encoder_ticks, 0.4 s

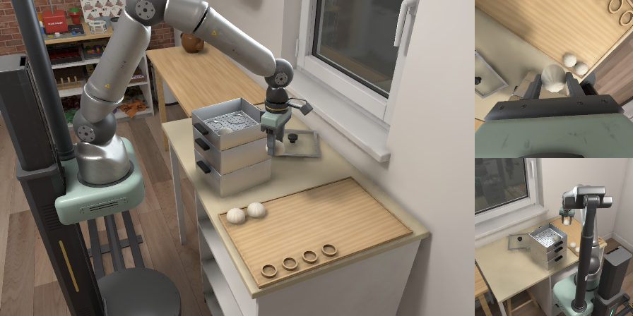R joints 30 25 12 101 -6 53 33, 514 -184 225, 1 0 -100, -76 -65 -1, 49. Torso joints 493. Base. Camera 52 -1066 837, 30 78 -55, 93 -37 -1
2394,2338,2180,3202,1980,2656,2424,49,493,0,0,2048

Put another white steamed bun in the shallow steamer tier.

2339,2266,2229,3216,1986,2721,2445,48,494,0,0,2048
